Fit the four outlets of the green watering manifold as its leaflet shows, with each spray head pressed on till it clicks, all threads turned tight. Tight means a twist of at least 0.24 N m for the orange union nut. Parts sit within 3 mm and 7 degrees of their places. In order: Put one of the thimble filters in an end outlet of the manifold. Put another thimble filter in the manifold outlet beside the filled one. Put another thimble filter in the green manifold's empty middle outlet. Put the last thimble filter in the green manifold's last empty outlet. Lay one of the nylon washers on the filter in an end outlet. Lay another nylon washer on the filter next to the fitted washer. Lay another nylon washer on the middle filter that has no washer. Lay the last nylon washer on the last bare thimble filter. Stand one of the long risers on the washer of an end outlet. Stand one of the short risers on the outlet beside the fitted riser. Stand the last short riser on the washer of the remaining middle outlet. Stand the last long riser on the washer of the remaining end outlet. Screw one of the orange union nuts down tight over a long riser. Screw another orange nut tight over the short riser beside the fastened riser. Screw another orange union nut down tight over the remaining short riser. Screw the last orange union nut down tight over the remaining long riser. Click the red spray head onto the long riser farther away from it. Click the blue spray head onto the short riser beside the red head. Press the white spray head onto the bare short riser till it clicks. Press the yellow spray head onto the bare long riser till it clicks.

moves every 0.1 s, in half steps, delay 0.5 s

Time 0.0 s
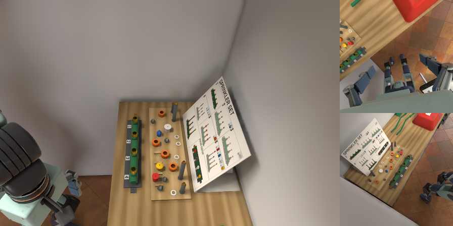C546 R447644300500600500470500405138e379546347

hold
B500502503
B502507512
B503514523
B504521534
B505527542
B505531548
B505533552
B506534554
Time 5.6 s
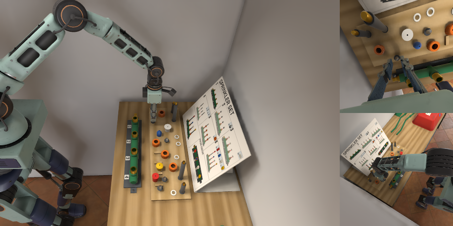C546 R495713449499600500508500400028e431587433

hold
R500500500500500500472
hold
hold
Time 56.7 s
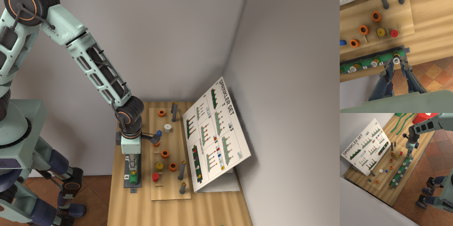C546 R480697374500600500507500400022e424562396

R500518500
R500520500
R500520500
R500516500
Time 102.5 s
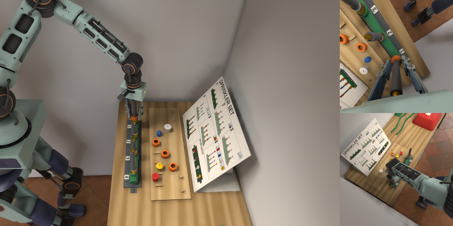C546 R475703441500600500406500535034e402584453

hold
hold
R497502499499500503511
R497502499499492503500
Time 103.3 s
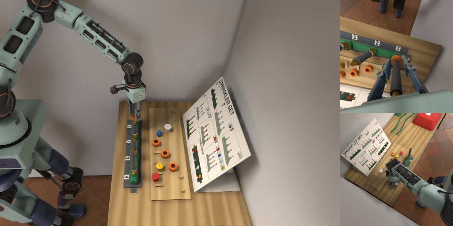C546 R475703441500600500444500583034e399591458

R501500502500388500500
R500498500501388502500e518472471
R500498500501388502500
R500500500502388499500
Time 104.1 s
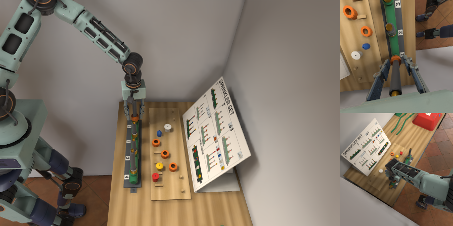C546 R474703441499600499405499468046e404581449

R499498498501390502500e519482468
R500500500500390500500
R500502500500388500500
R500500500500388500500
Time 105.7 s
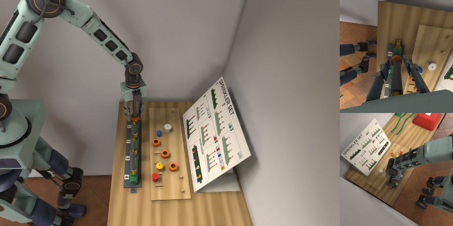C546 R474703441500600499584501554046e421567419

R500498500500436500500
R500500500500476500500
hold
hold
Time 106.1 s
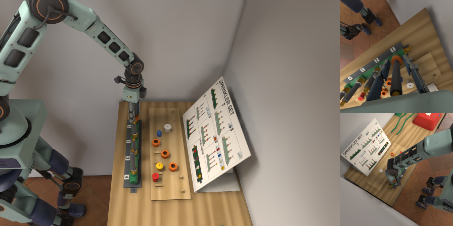C546 R474703441499600499514501599046e425567412

R500500500501502502460
R500500500500510500460
R500500500500548500460e489498520
R500500500500588500465
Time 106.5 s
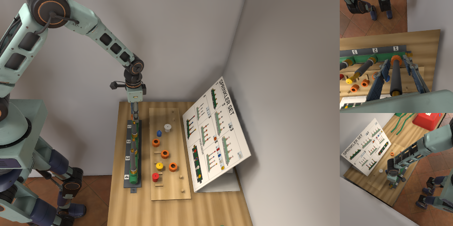C546 R474703441500600500475500597046e427567407

R500500500498608501500
R500500500498614501500
R499500498500612500500
R499500498498612501500e478502540
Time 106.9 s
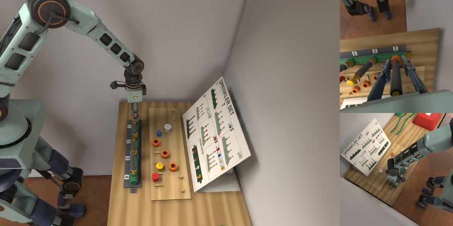C546 R474703441500600500483500598034e427567407

R499500498498612501500
R499500498498612501500
R499500498498612501500
R499500498498612501500
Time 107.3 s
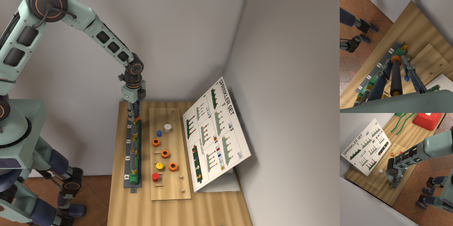C546 R474703441499600500559500581034e424567414

R499500498499612503500e480512539
R499500498499610503500
R499500498499610503500
R497500499499612503500
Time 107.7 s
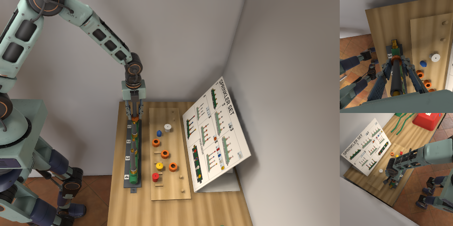C546 R474703441500600500600500509034e420568421

R497500499499612503500e480518539
R497500499498610501500
R497502499498612501500
R497502499500612500500
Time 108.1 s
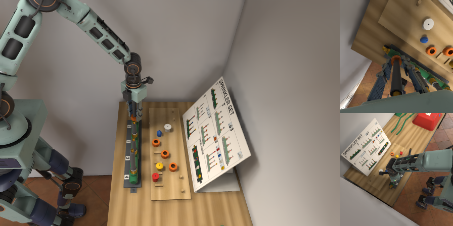C546 R475703441500600500565500424034e414570431

R497502499498610501500e480522539
R497502499498612501500
R497502499498612501500
R497502499498612501500e481532537
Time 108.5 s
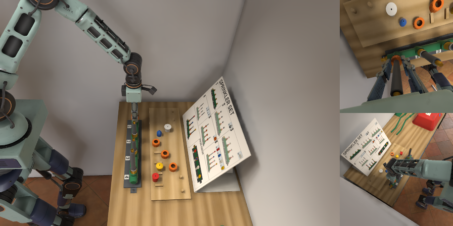C546 R475703441500600500486500401034e410574439

R497502499498612501500
R498502501498612501500
R498502501499610503500e485534535
R500502500499610503500
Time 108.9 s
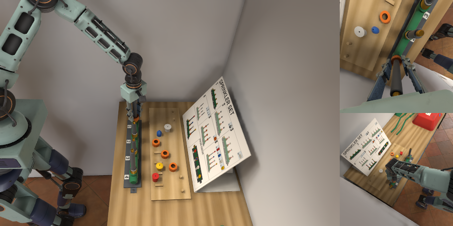C546 R475703441500600500423500436034e407577444

R500502500498612501500
R500502500498606501500e487534525
R500502500500566500500
R500502500500522500500
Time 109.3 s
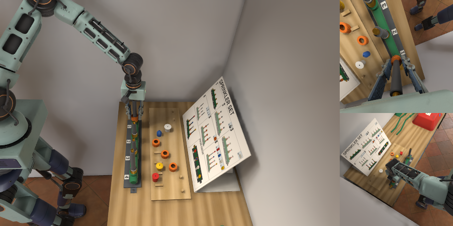C546 R475703441500600500401500516034e403583451

hold
hold
R500502500500500500512
hold
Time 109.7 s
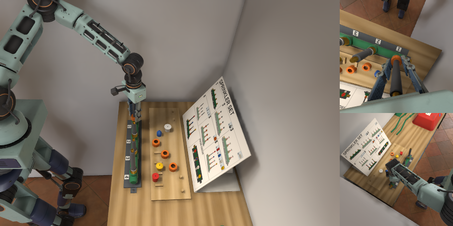C546 R474703441500600500443500582034e400591458

hold
hold
R501500497500492500500
R502500499500452500500
R500498500500410500500e512478482
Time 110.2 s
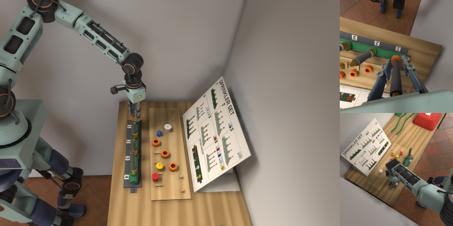C546 R474703441500600500444500583035e400591458

R498498501501392502500
R500500500500388500500
R502500499502388499500e516470471
R500498500500388500500
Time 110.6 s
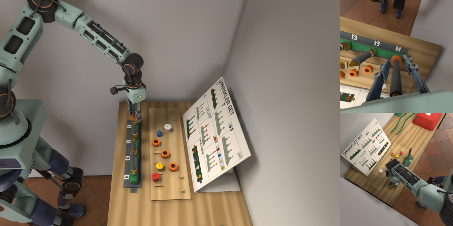C546 R474704441500600500442500582046e400591458

R498500501500386500500
R500500500501388502500
R500500500501390502500e519476468
R501498502502390499500
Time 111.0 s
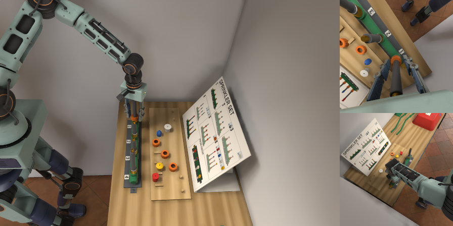C546 R475704441499600500402500520046e403585453

R498498501502388499500
R500500500500388500500e519482468
R502500499500388500500
R501500502500388500500
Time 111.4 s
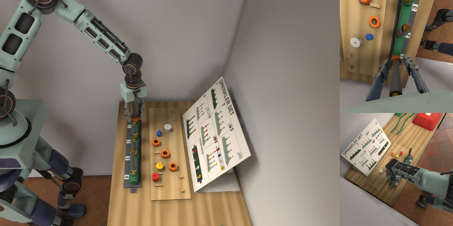C546 R474704441499600500420499440046e407579446

R499498498500388500500e518486466
R500500500501388502500
R500500500501390502500
R500500500502390499500
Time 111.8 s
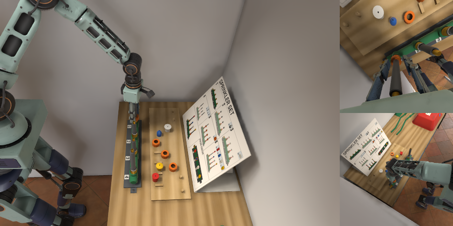C546 R474704441500600500492500400046e411574438

R500500500502388499500e515490470
R500500500500388500500
R501500502500388500500
R500500500500390500500
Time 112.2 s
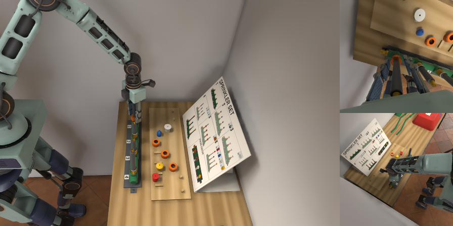C546 R474704441499600500570500428046e415570431

R499500498500390500500
R500500500500388500500e517496469
R500500500501388502500
R498498501503388501500
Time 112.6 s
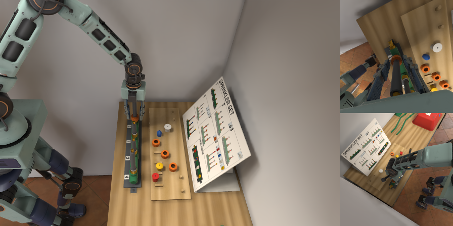C546 R474704441499600500600501505046e419568423

R500500500502388499500
R500500500500398500500e513502475
R500500500500436500500
R500500500
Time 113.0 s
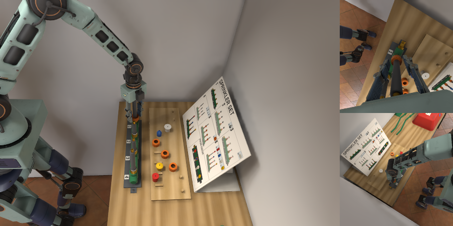C546 R474704441500600499563501578046e423567416

hold
hold
R500500500500500500460
R500500500500500500460
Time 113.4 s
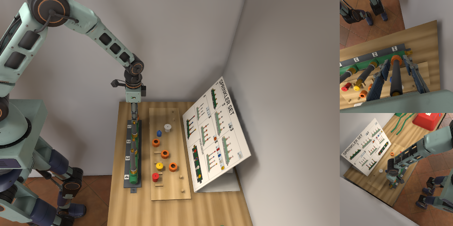C546 R474704441499600499485500599046e427568409

R498500501500500500460
R500500500500500500465
hold
hold
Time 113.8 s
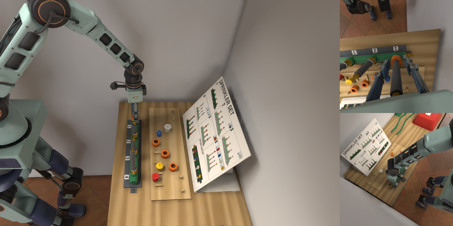C546 R474704441500600500476500597046e427568408

R500500500500508500500
R500500500500548500500
R500500500500590500500
R500500500500608500500
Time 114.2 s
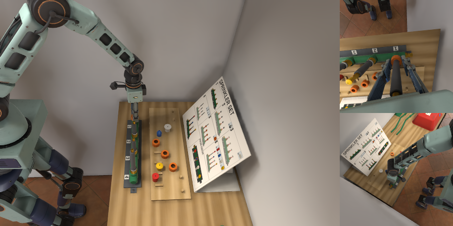C546 R474704441500600500475500597034e427568408

R500502500498612501500e482500538
R500502500498610501500
R499500498500610500500
R499502498500610500500e479504537
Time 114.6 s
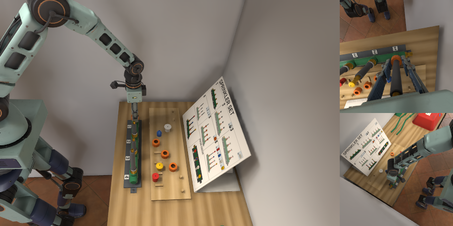C546 R474704441500600500491500600034e426567409

R499502498498612501500
R499502498498614501500
R499502498498612501500
R499502498498612501500
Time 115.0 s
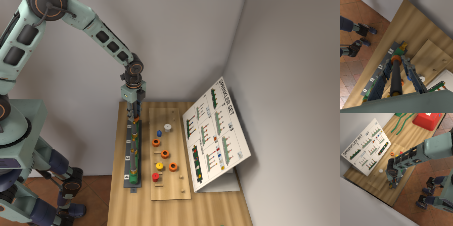C546 R474704441500600500567500574034e423567416

R499502498499612503500e480514539
R497502499499612503500
R497502499498610501500
R497502499498612501500
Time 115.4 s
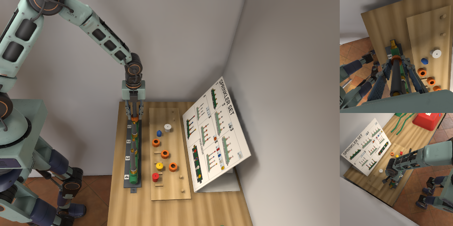C546 R474704441500600500600500499034e419568424

R497502499499612503500
R497502499499612503500e480522539
R497502499498612501500
R497502499498612501500
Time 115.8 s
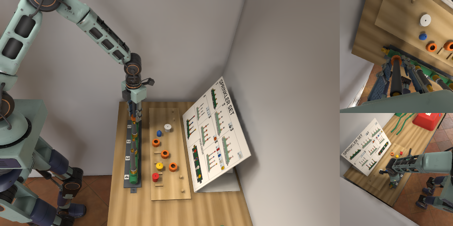C546 R475704441500600500565500424034e414571431

R497502499498612501500e480526539
R497502499498610501500
R497502499498612501500
R497502499498612501500e479532537
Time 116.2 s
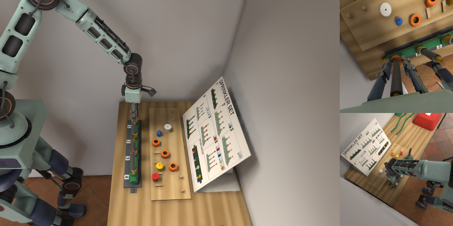C546 R475704441499600500486500401034e410574439

R497502499498610501500
R498502501496612502500
R498502501497612503500
R499502498499610503500e487536530
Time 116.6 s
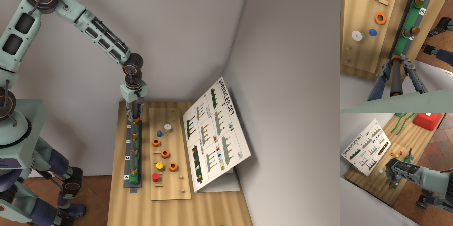C546 R475704441500600501417500444034e406579446

R499502498498604501500
R499502498498566501500
R499502498500524500500
hold
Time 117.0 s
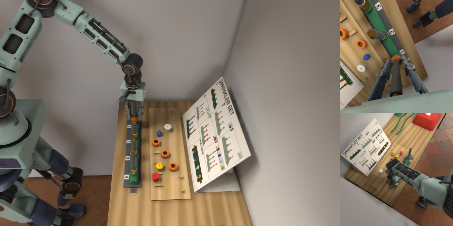C546 R475704441500600500404500526034e402585453

hold
R499502498501500502511
hold
hold
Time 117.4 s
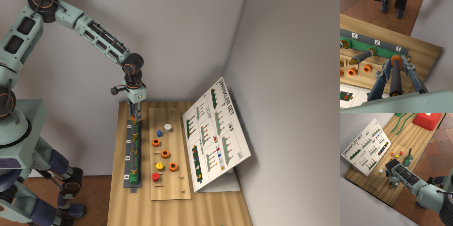C546 R475704441500600500443500582034e400591458

hold
hold
R501500502
R501500502500474500500
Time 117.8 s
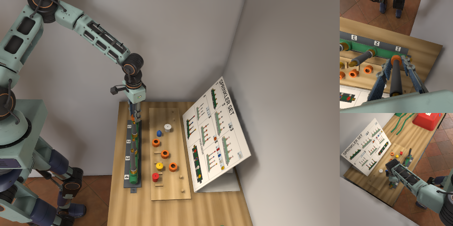C546 R475704441500600500444500583034e400591458

R500500500500428500500e506484489
R500500500500398500500
R500500500500388500500
R500498500502388499500
R500498500502388499500e514470472
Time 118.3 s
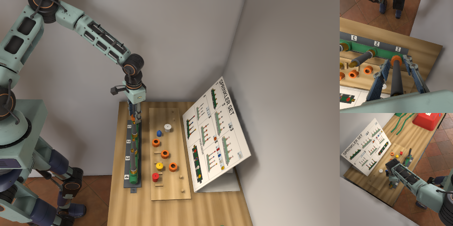C546 R474704441499600500444499583045e400591458

R500500500500390500500
R500500500500390500500
R500500500500388500500
R500498500500388500500e517478469
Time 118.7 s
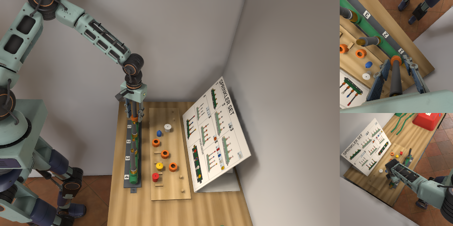C546 R474704441499600499405499531045e403586454

R500500500501388502500
R500500500503388501500
R500500500503388501500e518480466
R500498500500388500500
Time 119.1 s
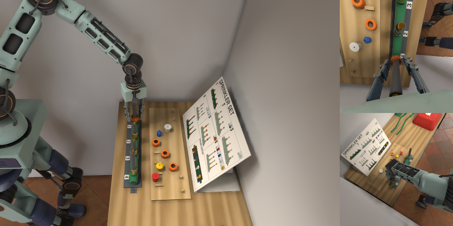C546 R474704441499600500414499449045e406580447

R501500502500390500500
R500500500502390499500
R500500500502388499500
R500498500500390500500e517490469
